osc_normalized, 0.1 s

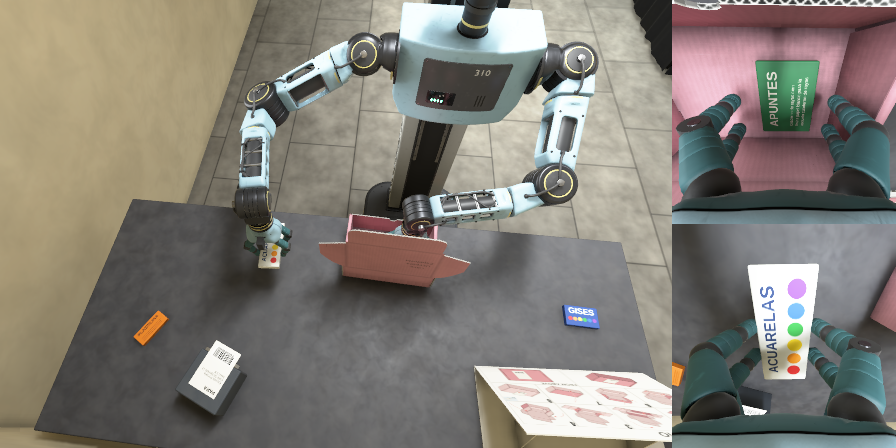R 480 -434 887, 0 0 -100, -9 100 0, 50, tips 18 -33 130, 19 33 131, -19 34 131, -19 -33 131. L 411 -71 805, 0 0 -100, 1 100 0, 89, tips 19 53 131, 19 -53 131, -19 -53 131, -19 53 131. Base. Camera 875 -179 1807, -46 -9 -88, -14 99 -3

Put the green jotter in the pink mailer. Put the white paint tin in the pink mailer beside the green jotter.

[-0.111, 0.081, -0.011, -0.002, 0.003, -0.011, 0.37, 0.000, 0.000, 0.000, 0.000, 0.000, 0.000, 0.000, 0.000, 0.000, 0.000, 0.000, 0.000, -0.011, -0.019, 0.116, 0.000, -0.002, 0.014, -0.63, 0.000, 0.000, 0.000, 0.000, 0.000, 0.000, 0.000, 0.000, 0.000, 0.000, 0.000, 0.000, 0.000, 0.000, 0.000]
